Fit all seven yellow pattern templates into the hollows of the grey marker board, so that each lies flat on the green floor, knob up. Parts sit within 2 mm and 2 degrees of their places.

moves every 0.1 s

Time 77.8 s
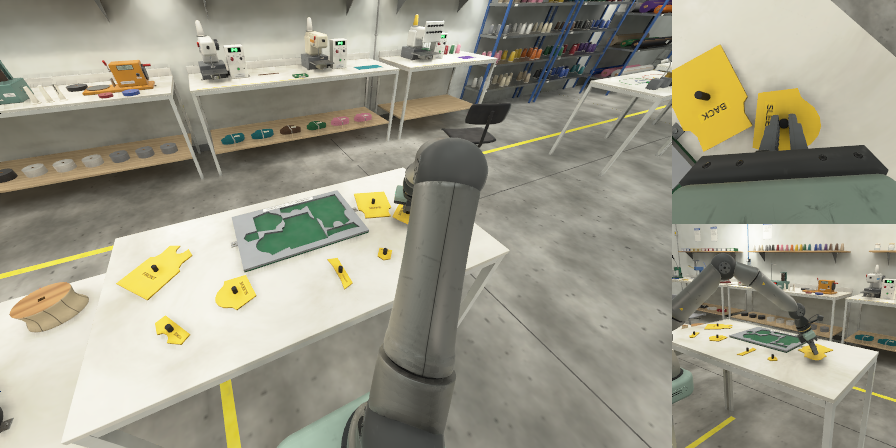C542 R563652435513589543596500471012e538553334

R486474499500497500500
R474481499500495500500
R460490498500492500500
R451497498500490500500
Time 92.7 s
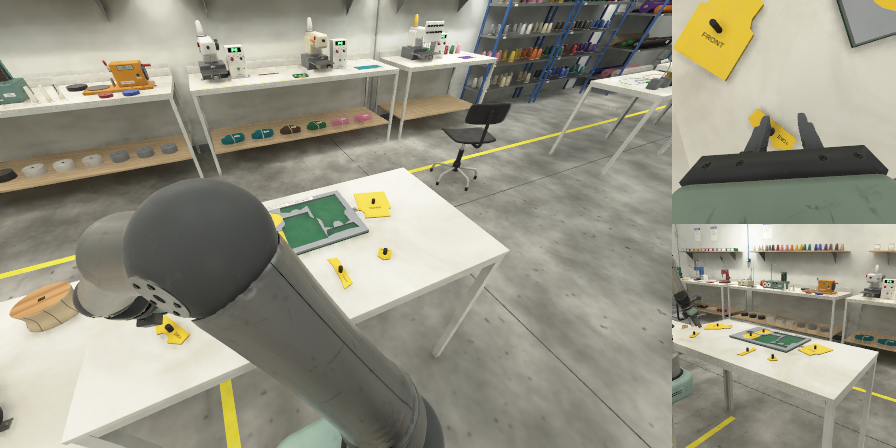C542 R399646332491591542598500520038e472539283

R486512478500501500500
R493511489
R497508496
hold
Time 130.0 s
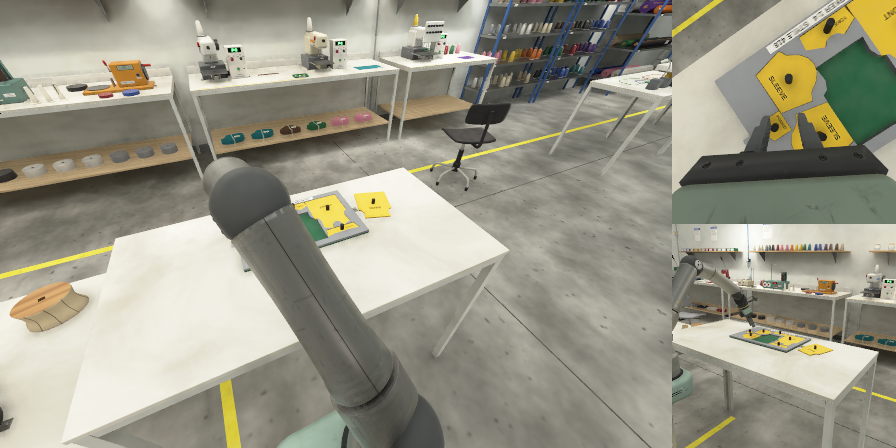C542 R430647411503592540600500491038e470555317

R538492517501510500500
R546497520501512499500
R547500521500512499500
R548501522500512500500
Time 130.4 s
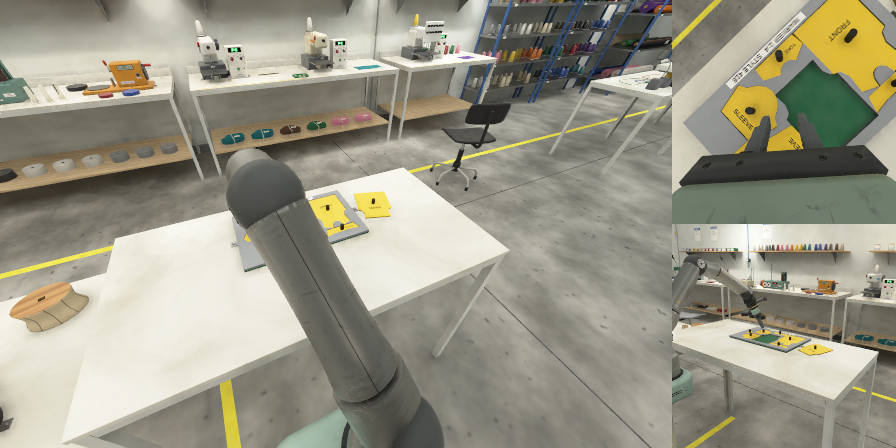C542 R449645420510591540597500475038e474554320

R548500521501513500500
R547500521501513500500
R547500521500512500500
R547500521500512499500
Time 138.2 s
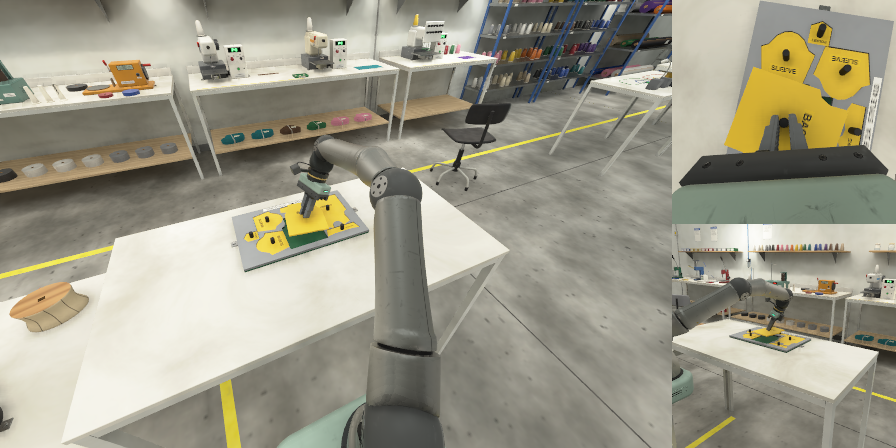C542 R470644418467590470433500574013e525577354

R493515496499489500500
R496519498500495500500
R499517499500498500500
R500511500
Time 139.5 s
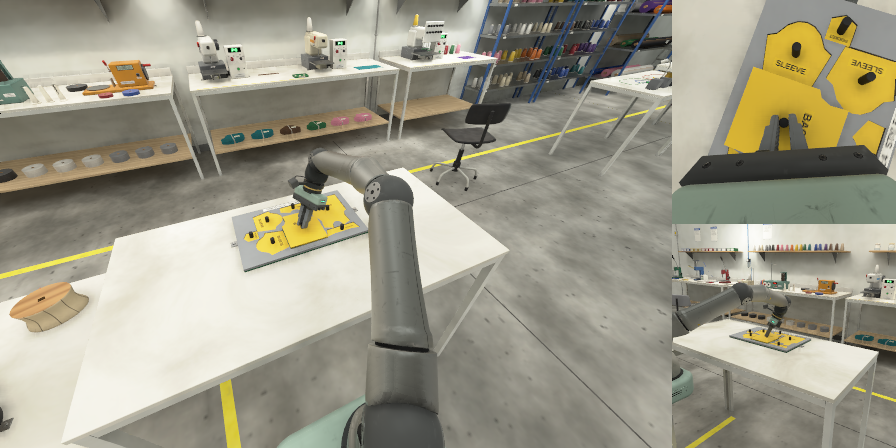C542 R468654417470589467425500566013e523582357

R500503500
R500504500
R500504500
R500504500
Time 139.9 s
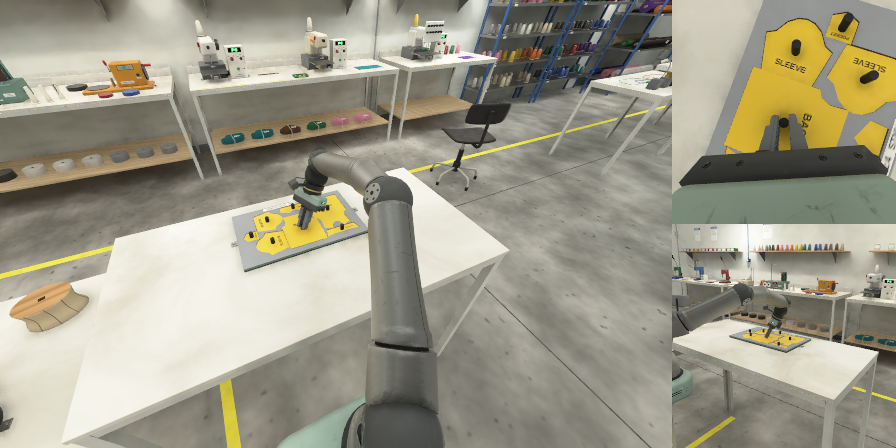C542 R467656417470589467425500566013e523583357

hold
hold
hold
R500500500500500500518
hold
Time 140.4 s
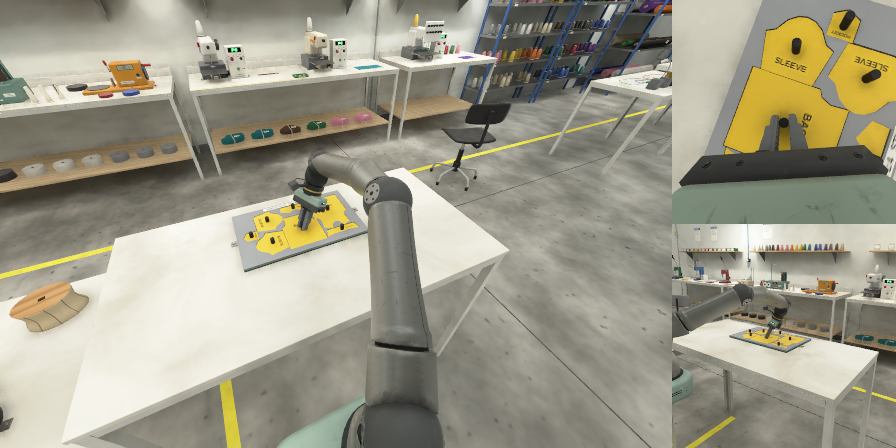C542 R467656417470589466425500566024e523583357

hold
hold
hold
hold
R500492500500500500507e503498499
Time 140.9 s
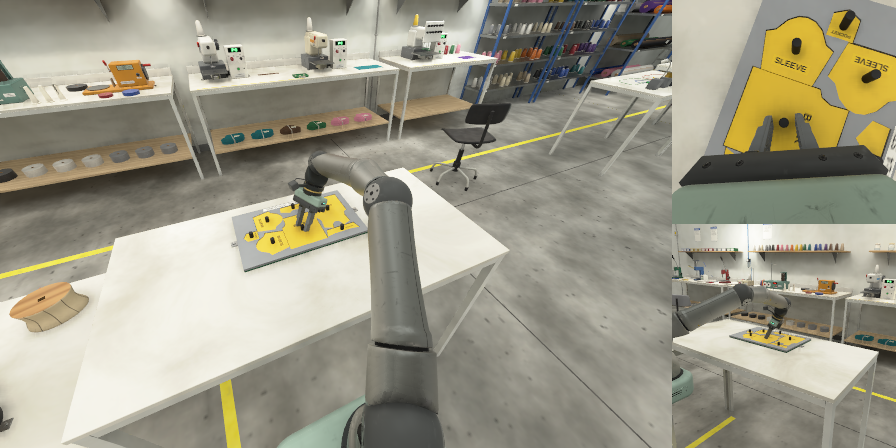C542 R467656417470589466425500566031e523583357

R500482500e503494496
R502470499500501500500
R503461498500503500540
R507455496500506500540
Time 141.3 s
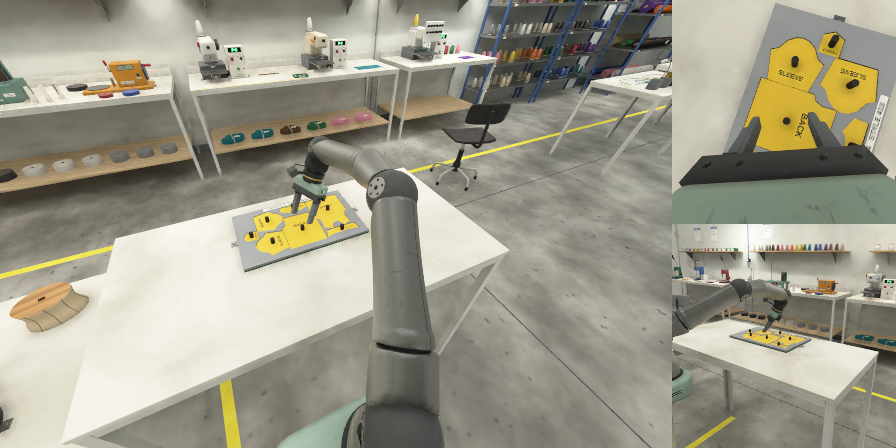C542 R468642416469590468428500569078e524578355

R510455494500510500540
R514461491500514499532
R517470489500517499500
R519482489500519500500
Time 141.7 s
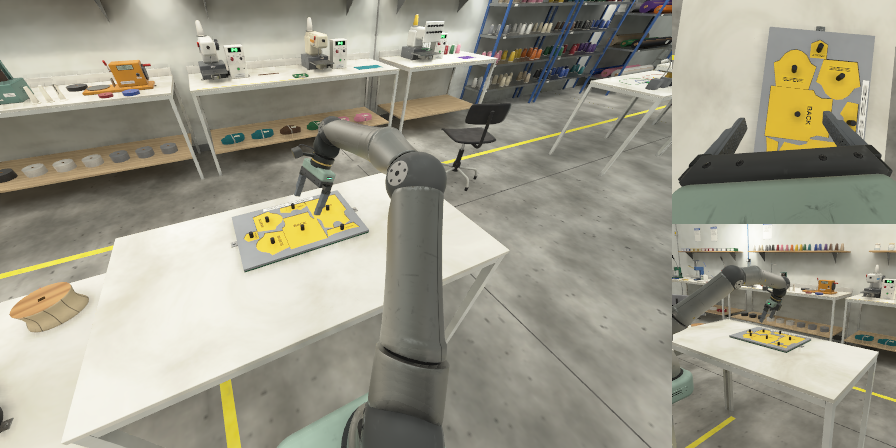C542 R474627413465590475442500581110e531564345

R519492489500519500500
R519498489500518500500
R518500488500518500500
R519500488500519499500
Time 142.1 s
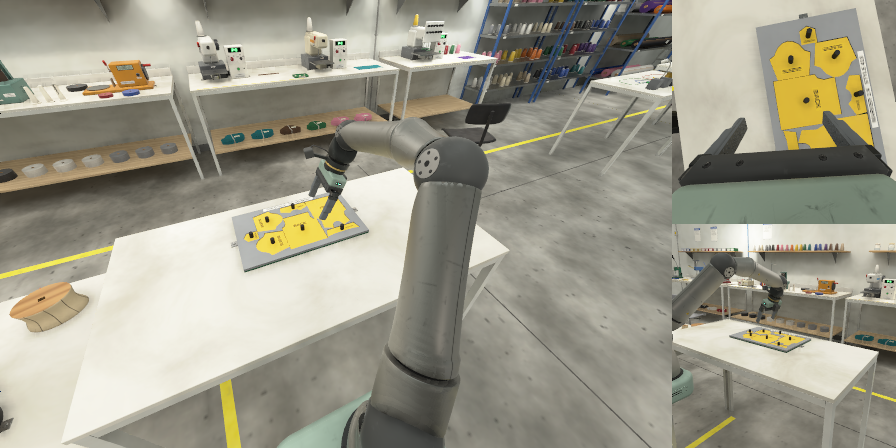C542 R483626407458590487471500596110e538552334

R518500489500519499500
R518499489500518500500
R519500488500518500500
R519500488500519499500
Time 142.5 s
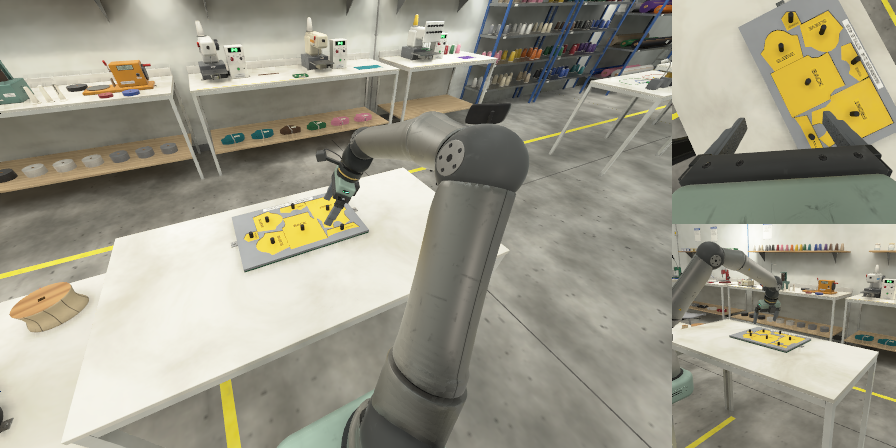C542 R490625402457590498496500600110e541543321

R518500489500519499500
R518499489500518499500
R519499489500518499500
R519500488500518499500
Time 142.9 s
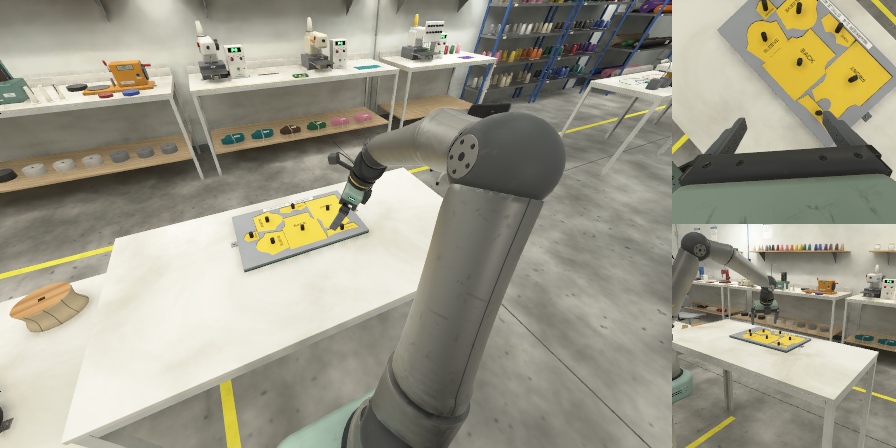C542 R500625397460591512528499596110e539536310

R519500488500518500500
R518500489500519500500
R518500489499519499500
R517500490499516499500
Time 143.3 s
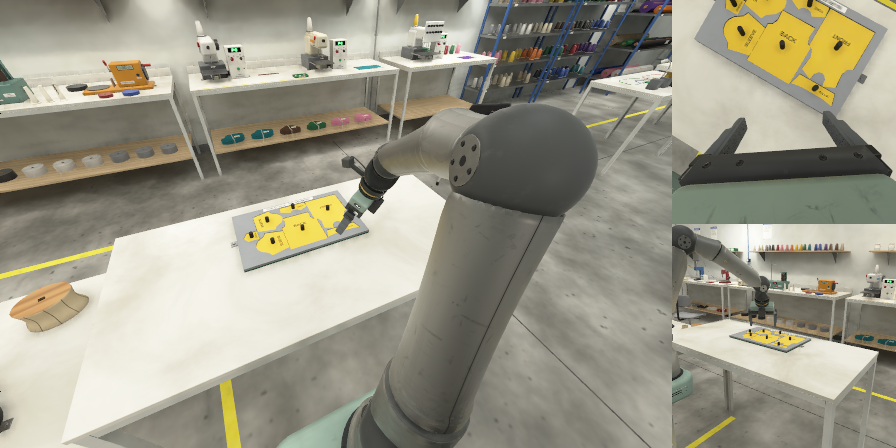C542 R508625392466591522554500584110e534531299

R514500491500514500500
R510500493500510500500
R506500496500506499500
hold
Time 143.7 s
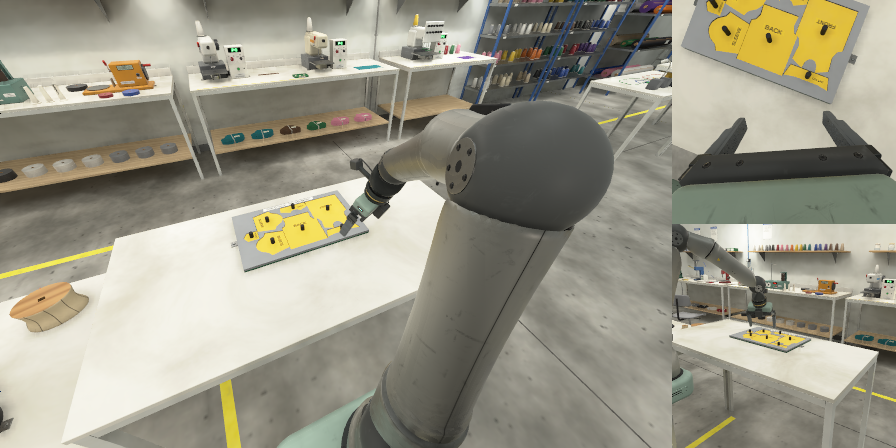C542 R511625389469591527565499576110e531529294

hold
R500500500
hold
hold
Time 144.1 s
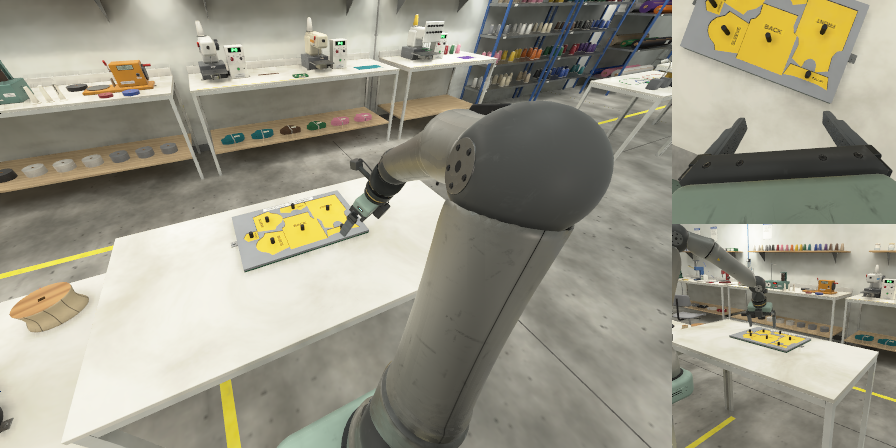C542 R511625389469591527565499576110e531529294

hold
hold
hold
hold
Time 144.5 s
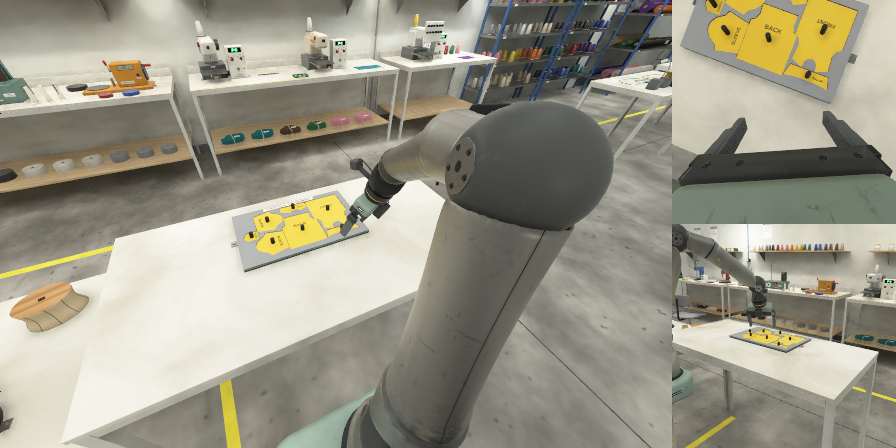C542 R511625389469591527565499576110e531529294

done
